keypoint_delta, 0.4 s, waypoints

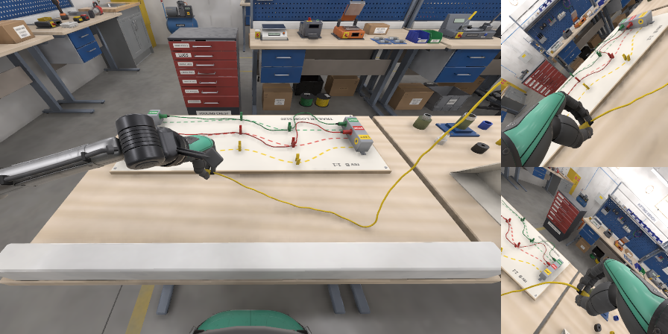R 526 101 364, -2 99 15, -20 -15 97, 8, tips 16 33 125, 23 54 125, 6 56 125, -10 42 56, -22 42 51. L -108 356 323, 3 100 8, -28 9 -96, 8, tips 15 -35 124, 23 -56 125, 5 -59 126, -10 -43 56, -22 -42 51. Base. Head 0 42. Camera 473, 0 73 69, 100 0 0

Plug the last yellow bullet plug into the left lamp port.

R558443477500498515503499500t502526490i498491496m500488494r499499501l501500500 L464461574506499519503498503t503475490i498511495m500512495r500500500l501500500 B500500500
